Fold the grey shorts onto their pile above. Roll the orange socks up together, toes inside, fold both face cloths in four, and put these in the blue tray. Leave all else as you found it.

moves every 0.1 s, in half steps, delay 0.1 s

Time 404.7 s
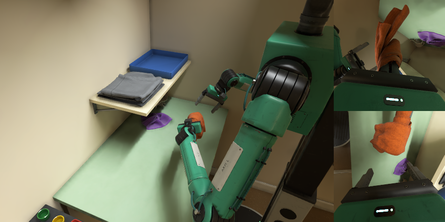C534 R556660503451587504413451499100e661649536 L540668486526527593407533516004e540648343

R483498469478522510500
R484498468475520511500
R484496468477520512500e509516457
R484496468477520512500e507516456
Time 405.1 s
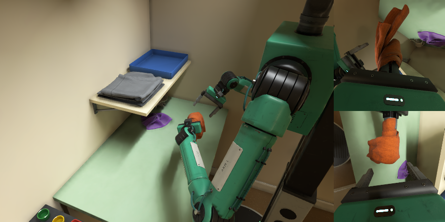C534 R552660496444583497419446522100e662654526 L540668485526527593407533516004e540648343

R487498474481516510500
R491500483487512506500
hold
R501498498
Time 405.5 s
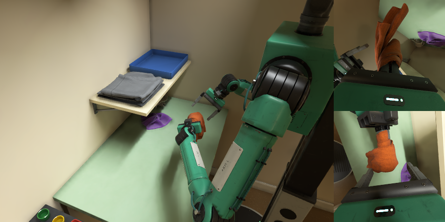C534 R549660492439579494425445537100e664656518 L540668485526527593407533516004e540648343

R503498499
hold
hold
hold
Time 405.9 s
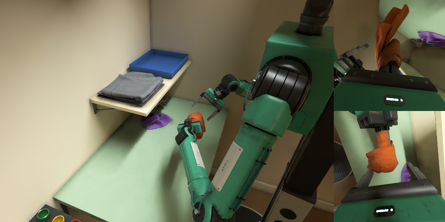C534 R549660492439579494425445537100e664657517 L540668486526527593407533516004e540648343

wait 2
R497504498
R492510498
R489516496
R484522495
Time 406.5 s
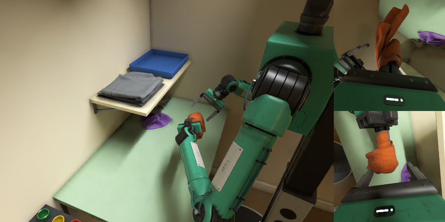C534 R548661491439579494425445537100e663657517 L540668486526527593407533516004e540648343

R482524494
R482524494
R482524494
R481524493e488502497
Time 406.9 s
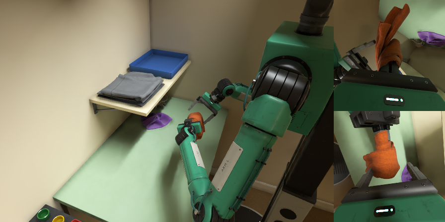C534 R544666490439579494425445537100e661658515 L540668485526527593407533516004e540648343

R481524496e487502499
R481524496e489504496
R482524494e488504493
R484524495e488504493
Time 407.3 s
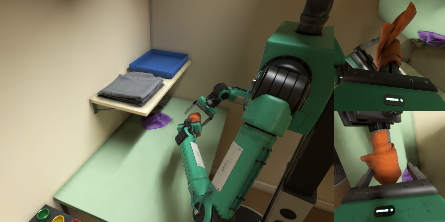C534 R540672490439579494425445537100e659658514 L539668485526527593407533516004e540648343

R487518495e490504494
R492510498
R498504499
hold
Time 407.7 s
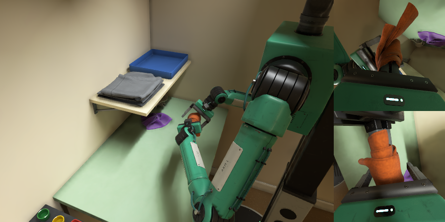C534 R536676489439579494425445537100e657659512 L540668485526527593407533516004e540648343

hold
hold
hold
hold
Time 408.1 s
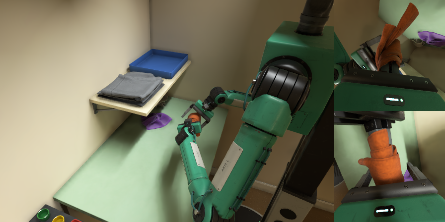C534 R536676489439579494425445537100e657659512 L540668485526527593407533516004e540648343

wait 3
R500498500500500500497
hold
R503498499500500500497
R503500499500500500497
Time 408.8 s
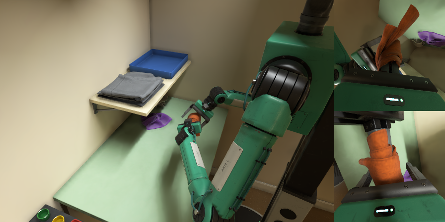C534 R536676489439579494425445537096e657659512 L539668485526527593407533516004e540648343

R503500499500500500497
R503498499500500500497
R503498499500500500497
R501498498499500502497
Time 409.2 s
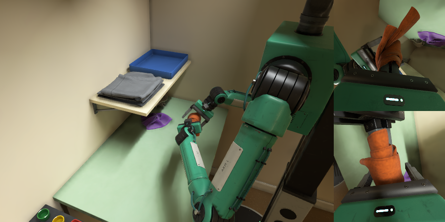C534 R536676489439579494425445537090e657659512 L540668485526527593407533516004e540648343

R500498500499500502497
R502498501500500500497
R503498499502500501497
R503498499502500501497
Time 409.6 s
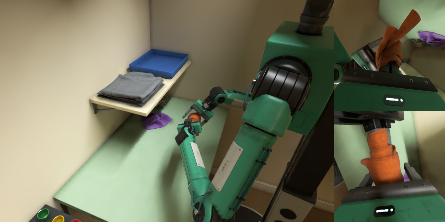C534 R536676489439579494425445537084e657659512 L540668485526527593407533516004e540648343

R503500499500500500497
R503500499500500500497
R503498499500500500497
R503498499500500500497
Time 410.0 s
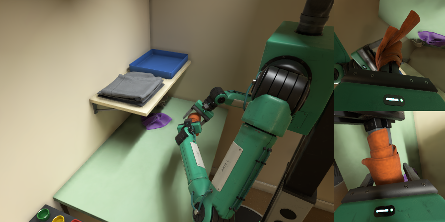C534 R536676489439579494425445537078e657659512 L540668485526527593407533516004e540648343

R501498498500500500497
R501498498500500500497
R502498501500500500497
R502498501500500500497
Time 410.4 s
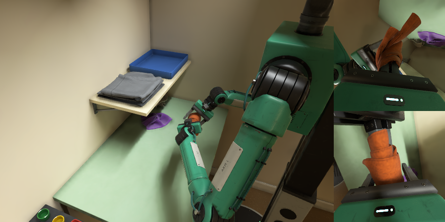C534 R536676489439579494425445537072e657659512 L540668485526527593407533516004e540648343

R503498499500500500497
R503498499500500500497
R503498499500500500497
R503498499500500500497
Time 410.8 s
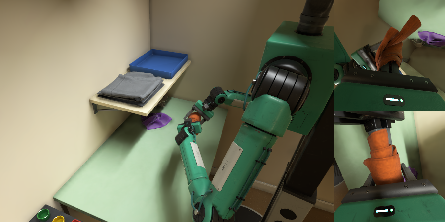C534 R536676489439579494425445537066e657659512 L540668485526527593407533516004e540648343

R501500498500500500497
R501500498500500500497
R502498501500500500497
R502498501499500502497
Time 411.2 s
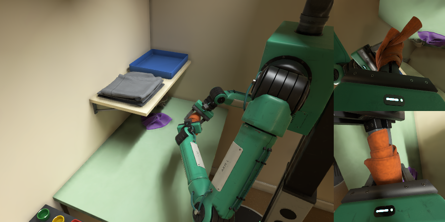C534 R536676489439579494425445537060e657659512 L539668485526527593407533516004e540648343

R503498499499500502497
R503498499500500500497
R503498499500500500497
R501498498500500500497
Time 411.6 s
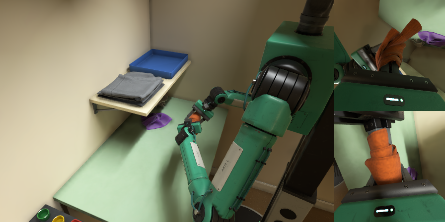C534 R536676489439579494425445537054e657659512 L540668485526527593407533516004e540648343

R503498499500500500497
R503498499502500501497
R503498499502500501497
R501498498500500500497
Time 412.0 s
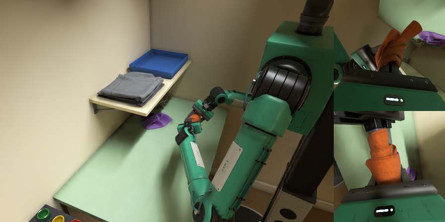C534 R536676489439579494425445537048e657659512 L539668485526527593407533516004e540648343

R501498498500500500497
R502500501500500500497
R503498499500500500497
R503498499500500500497
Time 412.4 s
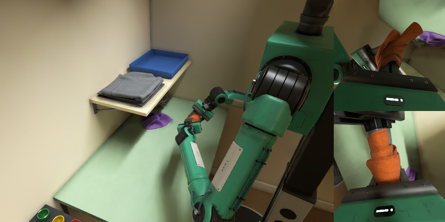C534 R536676489439579494425445537043e657659512 L539668485526527593407533516004e540648343

R503498499500500500497
R503498499500500500497
R500498500500500500497
R500498500500500500497
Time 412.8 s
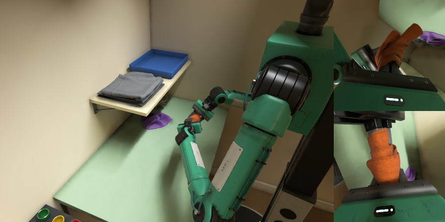C534 R536676489439579494425445537038e657659512 L540668485526527593407533516004e540648343

R503498499499500502497
R503498499499502502497
hold
R501498498500500500497
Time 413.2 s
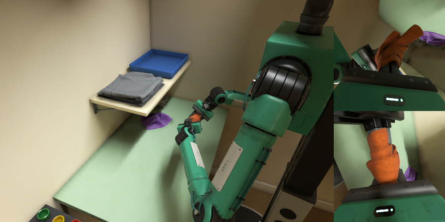C534 R536676489439579494426445537034e657659512 L540668485526527593407533516004e540648343

hold
R503498499500500500497
R503498499
R503498499500500500497
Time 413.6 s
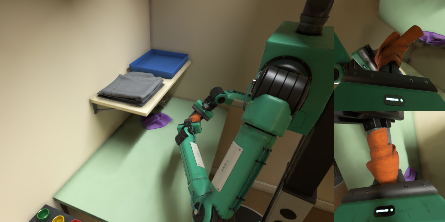C534 R536676489439579494425445537030e657659512 L539668485526527593407533516004e540648343

hold
R501498498500500500497
hold
R502498497500500500497
hold
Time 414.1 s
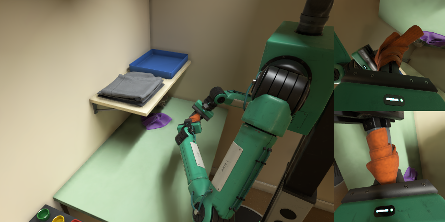C534 R536676489439579494425445537026e657659512 L539668485526527593407533516004e540648343

R504498498500500500497
hold
R503498499499500502497
hold
R502498497502500501497
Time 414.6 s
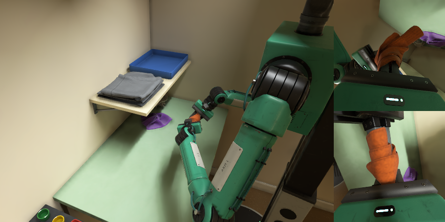C534 R536676489439579494425445537024e657659512 L540668485526527593407533516004e539648342

hold
R502498497500500500497
hold
R504498498500500500497
hold
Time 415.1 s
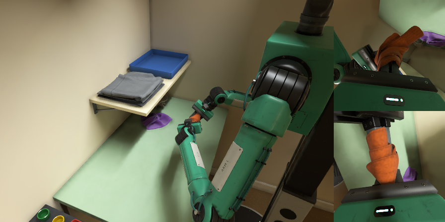C534 R536676489439579494425445537023e657659512 L540668485526527593407533517004e539648342

R504498498500500500497
hold
R502498497499500502497
L501498503502502508510
R504498498500500500497 L501498503505506519508
R501498498500500500497 L503500502510510536500
L503500499514514552500
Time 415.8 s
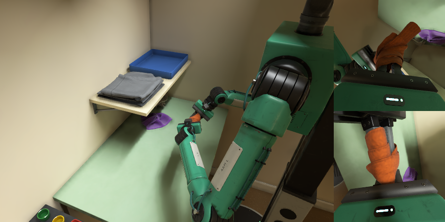C534 R536676489439579494425445537021e657659512 L539668485526527593405527519012e539648343

R502498497500500500497 L504500498516516553500
L503498499513512542500
R501498498500500500497 L507502511507508527500
L513508533
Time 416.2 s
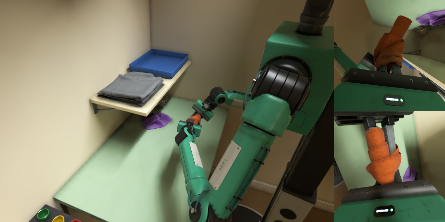C534 R536676489439579494425445537019e657659511 L539668485526527593405492529012e537646342

R501496498500500500497 L513508530501502505500
Re494500503 L507502508501502505500
L503498490502502508500
L500494479502502508500
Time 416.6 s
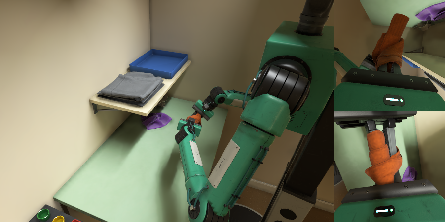C534 R537677490439579494425444536019e658659513 L540669487526527593406485531012e536647344

R501496491498502499497 L496492475500502507500
R501498498500502500497 L495492472500500507500
R502498501500500500497 L494490471501500505500
R502498501500500500497 L495488469503502506500
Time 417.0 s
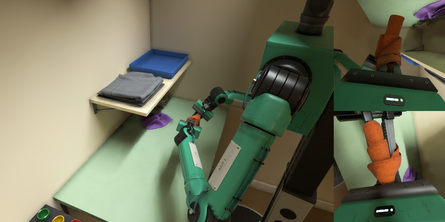C534 R536676489438579494426445537016e657659512 L538667482526528593407480532012e536645339

R503498502500500500497 L495490472501502505500
R503500499500500500497 L498494480501502505500
R503500499500500500497 L499496490
R502498501500500500497 L500496496
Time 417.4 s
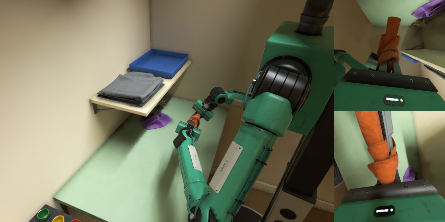C534 R536676489439579494425445537015e657659512 L537666477526528593409475533012e535641334

hold
R503498499500500500497
hold
R503498499
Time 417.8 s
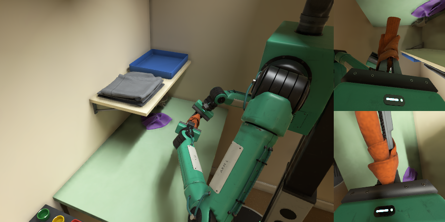C534 R536676489439579494425445537014e657659512 L537665476526527593409475533012e535641334

hold
hold
L502500501500500500495
hold
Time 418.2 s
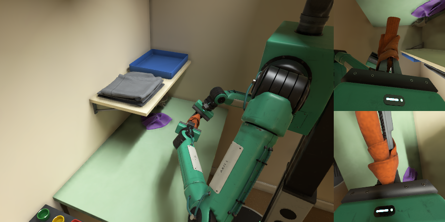C534 R536676489439579494425445537014e657659512 L537665476526527593409475533012e535641334

L503498499500500500497
L503498499500500500497
L503498499
hold
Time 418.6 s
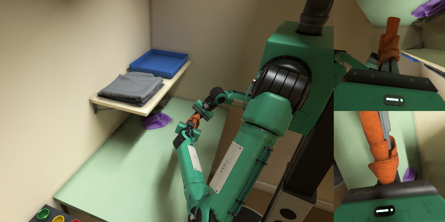C534 R536676489439579494425445537014e657659512 L537666476526527593409475533004e535641334

L503498499500500500504
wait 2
L503500502
L503500506
L506500510
L506502513
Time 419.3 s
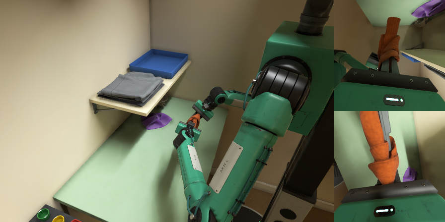C534 R536676489439579494425445537014e657659512 L537666477526527593409475533004e535641334

L506502513
L506502513e494504515
L506504513
L507504516
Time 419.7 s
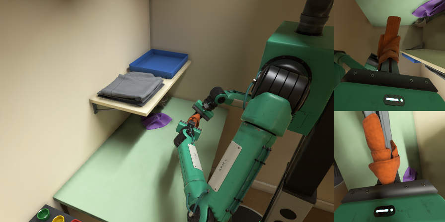C534 R536676489439579494425445537014e657659512 L538667480526527593409475533004e535643337

L507502516
L505502515
L505502512
L505500507
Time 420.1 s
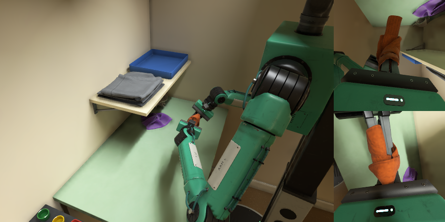C534 R536676489439579494425445537014e657659512 L539667483526527593409475533004e535644339

L504500505
hold
hold
R502498497
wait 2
L503498502500500500510
L503498502500500500505
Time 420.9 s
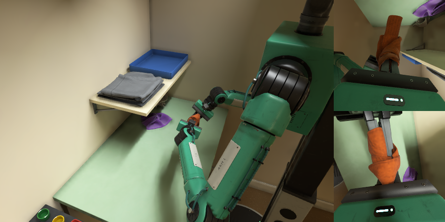C534 R536676489439579494425445537015e657659512 L539668483526527593409475533004e535645340

hold
hold
L503500499501500503500
L503500499505504512500
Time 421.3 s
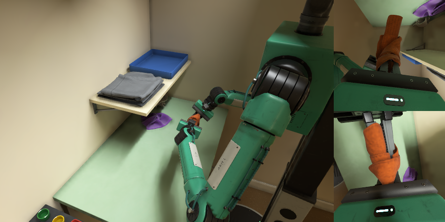C534 R536676489439579494425445537014e657659512 L539668484526527593409475533008e535645341

L502498501507508525500
L502498501510512543500
L503498499516516556500
L503498499518518561500
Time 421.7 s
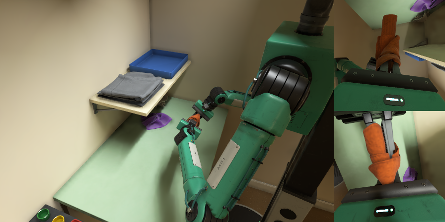C534 R536676489439579494425445537014e657659512 L539668484526528592417458536008e534644340

L503498499517518563500
L503498499515514550500
L503500502511510534500
L508506518506506522500
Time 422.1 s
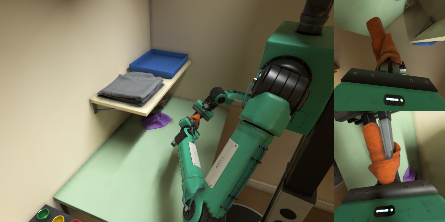C534 R536676489439579494425445537014e657659512 L539667483526527593447424537008e532643340

L512510535503504515500
L509504521503506515500
L502496497505506519500e485490498
L498492480506506522500
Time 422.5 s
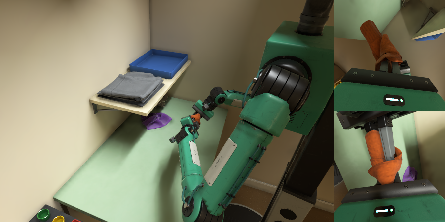C534 R536677490439579494425445537015e658659513 L540669487526528592460416537008e531644343

L495492472506506522500
L495490469508506523500
L495490469506506522500
L497492477504506516500
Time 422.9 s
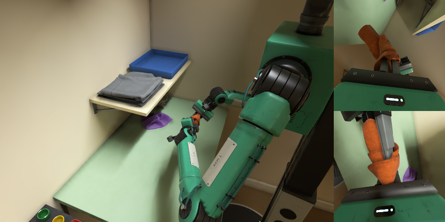C534 R536676489439579494425445537014e657659512 L538667481526527593476409534008e529640338

L497494485503504511500
L500496493503502506500
hold
L503498499
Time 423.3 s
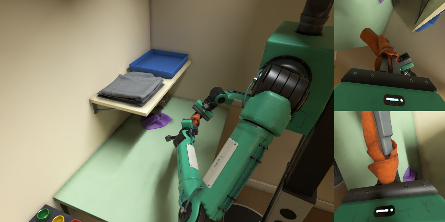C534 R536676489439579494425445537014e657659512 L537666478526527593485406532008e528638335

hold
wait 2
L502498497501502503500
L502496492501502505500
L500496488501502510500
